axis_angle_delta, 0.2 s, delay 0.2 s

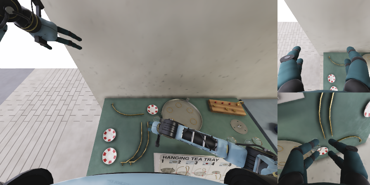R 351 -98 174, 33 16 -93, 22 95 23, 22, tips 18 -19 131, 19 19 132, -19 19 131, -19 -19 131. L 578 331 608, 64 0 -77, 0 -100 0, 112, tips 19 66 131, 19 -66 131, -19 -66 131, -19 66 131. Base. Head 0 52. Camera 128 1 833, 61 0 -79, 0 -100 0

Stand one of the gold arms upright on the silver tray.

right position: -2.7 2.8 -9.8; rotation: -0.45 0.87 0.20 20.4; gripper: 2.2; thumb: 0.0 0.1 0.0; index: 0.0 0.0 -0.1; middle: 0.0 0.0 0.0; ring: 0.0 0.1 0.0
left position: 0.0 0.1 0.0
base: 0.0 0.0 0.0
